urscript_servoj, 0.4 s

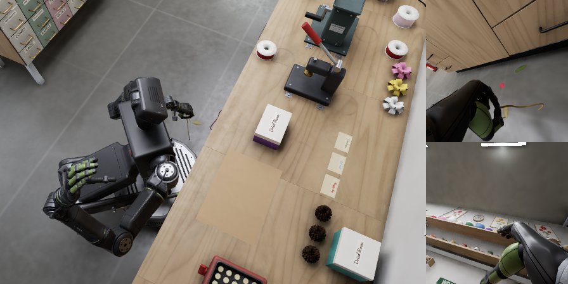R joints 84 139 34 89 118 -66 18, -138 -315 1194, 97 -16 19, -17 11 98, 96, tips 15 -12 123, 21 106 124, 4 106 125, -13 107 122, -28 104 102. L joints -31 21 7 108 27 -42 -10, 289 315 227, 0 1 -100, -99 12 0, 0, tips 18 -37 106, 20 -50 107, 7 -45 65, -10 -43 57, -22 -41 52. Torso joints 6. Camera -4 -720 2062, 19 40 -90, 93 -35 4
servoj([1.4736, 2.4334, 0.5919, 1.5503, 2.0542, -1.1486, 0.3067]) # right
rq_move(0) # right
set_thumb([0.015, -0.012, 0.123]) # right
set_index([0.021, 0.106, 0.124]) # right
set_middle([0.004, 0.106, 0.125]) # right
set_ring([-0.013, 0.107, 0.122]) # right
set_little([-0.028, 0.104, 0.102]) # right
servoj([-0.5364, 0.3580, 0.1221, 1.8786, 0.4794, -0.7271, -0.1738]) # left
rq_move(255) # left
set_thumb([0.018, -0.037, 0.106]) # left
set_index([0.020, -0.050, 0.107]) # left
set_middle([0.007, -0.045, 0.065]) # left
set_ring([-0.010, -0.043, 0.057]) # left
set_little([-0.022, -0.041, 0.052]) # left
set_torso([0.006])

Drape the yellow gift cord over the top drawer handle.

servoj([-0.5434, 0.4842, 0.1362, 2.0260, 0.5915, -0.8540, -0.1711]) # left
set_thumb([0.018, -0.041, 0.104]) # left
set_index([0.020, -0.047, 0.105]) # left
set_middle([0.007, -0.044, 0.065]) # left
set_ring([-0.010, -0.042, 0.057]) # left
set_little([-0.021, -0.041, 0.052]) # left
